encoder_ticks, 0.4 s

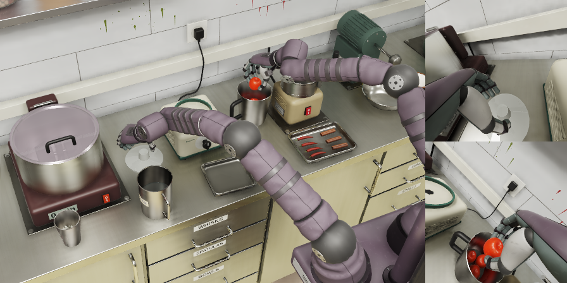R joints -18 52 9 72 -56 25 37, 804 46 186, 16 6 -99, 92 35 17, 36, tips 14 14 139, 21 65 141, 4 66 140, -12 59 136, -27 62 121. L joints 14 45 -11 70 -11 17 29, 760 496 76, 21 -27 -94, -78 -63 0, 62, tips 15 -4 140, 21 -80 141, 4 -81 141, -12 -81 136, -27 -84 120. Torso joints 529. Camera -547 835 1399, 65 -30 -70, -40 -92 3
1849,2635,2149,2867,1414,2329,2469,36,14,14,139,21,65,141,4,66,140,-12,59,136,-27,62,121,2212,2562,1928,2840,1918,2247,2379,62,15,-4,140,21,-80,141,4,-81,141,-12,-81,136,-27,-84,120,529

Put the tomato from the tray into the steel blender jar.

1843,2650,2117,2864,1402,2302,2496,21,15,25,138,20,58,139,4,62,139,-12,59,136,-27,62,121,2214,2568,1927,2844,1920,2235,2377,61,15,-3,140,21,-80,141,4,-80,141,-12,-81,136,-27,-84,120,529
